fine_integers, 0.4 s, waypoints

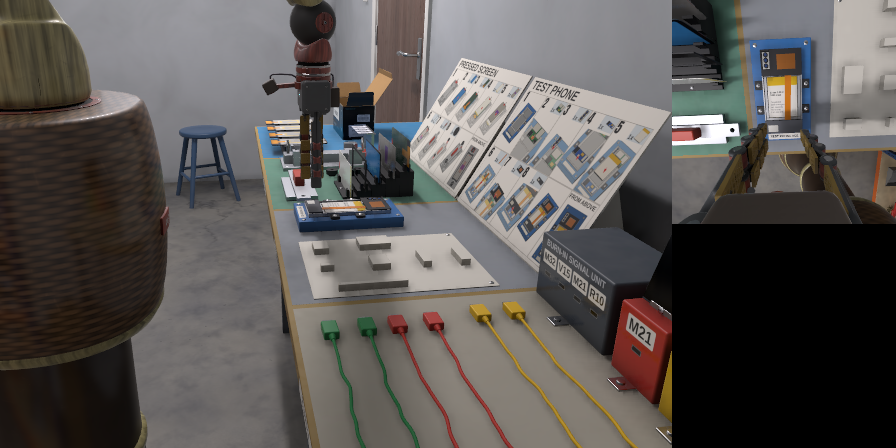R 451 223 901, 0 0 -100, 6 -100 0, 53. Camera 377 -912 1217, 10 93 -35, 99 -10 0
45135,22256,90072,-31386,-886,47,5300

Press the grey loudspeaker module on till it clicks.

45032,22268,95188,-31401,-885,84,8020
